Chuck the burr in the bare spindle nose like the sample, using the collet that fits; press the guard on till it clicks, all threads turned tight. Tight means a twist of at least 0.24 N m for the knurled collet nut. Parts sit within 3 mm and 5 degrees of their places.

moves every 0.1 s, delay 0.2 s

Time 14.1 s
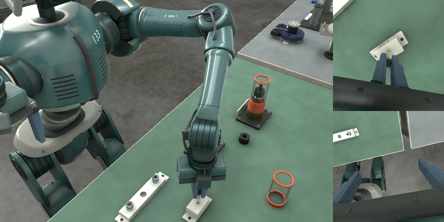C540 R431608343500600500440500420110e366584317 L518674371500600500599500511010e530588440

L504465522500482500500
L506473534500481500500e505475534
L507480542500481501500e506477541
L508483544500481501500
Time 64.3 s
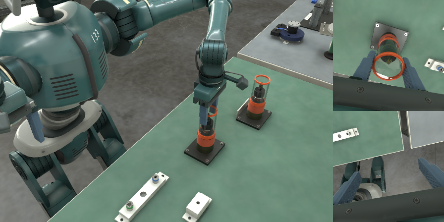C540 R430608343501600500440500420110e366584317 L528657426502600499446500416050e537591500

L500509500
L500505500
L500501500
L500498500
L500497500
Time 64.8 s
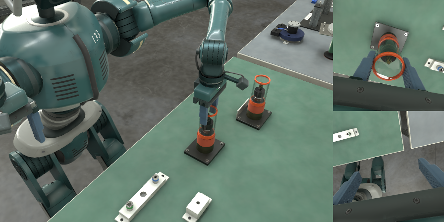C540 R431608343500600500440500420110e366584317 L528657426502600499446500416050e537591500

hold
hold
L500497500501500501524
hold
hold
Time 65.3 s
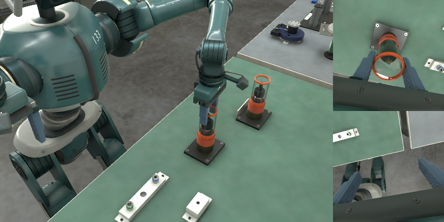C540 R431608343500600500440500420110e366584317 L528657426501600500446500416050e537591500

hold
hold
hold
L500495500
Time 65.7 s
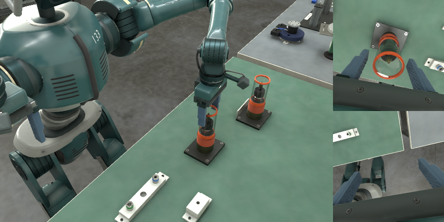C540 R431608343500600500440500420110e366584317 L528656426501600500446501416074e537591500

L500485500
L500472500
L498460501
L493454505e493482506
L485456511
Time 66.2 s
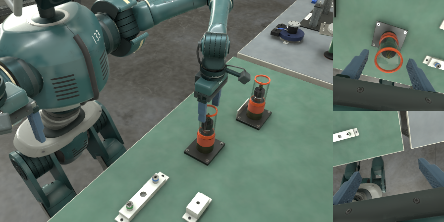C540 R431608343500600500440500420110e366584317 L528648426501600500446501416074e536588501

L482465514
L484477513
L489488508
L495495503
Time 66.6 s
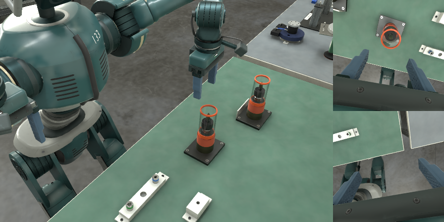C540 R431608343500600500440500420110e366584317 L523631431501600500446501416074e532582505

hold
L500500500
hold
hold
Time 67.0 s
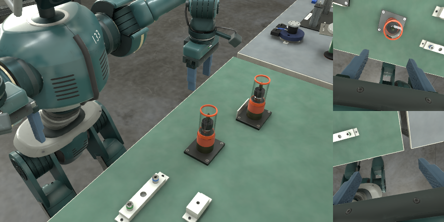C540 R431608343500600500440500420110e366584317 L520629432501600500446501416074e532582506

hold
hold
hold
hold
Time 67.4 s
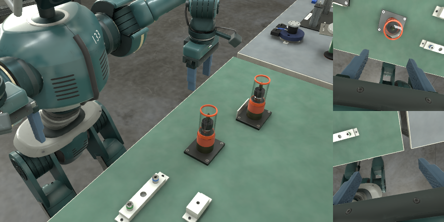C540 R431608343500600500440500420110e366584317 L520629432501600500446501416074e532582506

hold
hold
hold
hold
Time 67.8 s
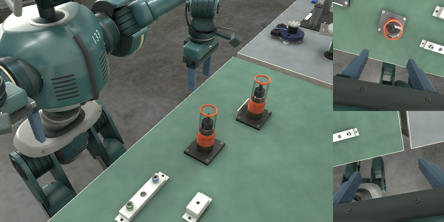C540 R431608343500600500440500420110e366584317 L520629432501600500446501416074e532582506

done
